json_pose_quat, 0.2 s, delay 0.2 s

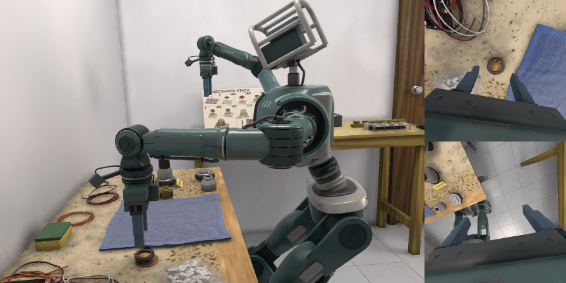R 352 -347 319, 0 0 -100, 0 -100 0, 110. L 423 500 73, 1 0 -100, 19 -98 0, 65. Base. Camera 185 1216 422, 10 -98 -20, -99 -9 -4
{"right": {"position": [0.352, -0.347, 0.319], "rotation": [0.000, -1.000, 0.000, 0.000], "gripper": 0.110}, "left": {"position": [0.423, 0.500, 0.073], "rotation": [0.000, 0.996, 0.094, 0.005], "gripper": 0.065}, "base": [0.000, 0.000, 0.000]}

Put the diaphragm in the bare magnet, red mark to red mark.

{"left": {"position": [0.422, 0.498, 0.056], "rotation": [0.000, 0.995, 0.098, 0.005]}}
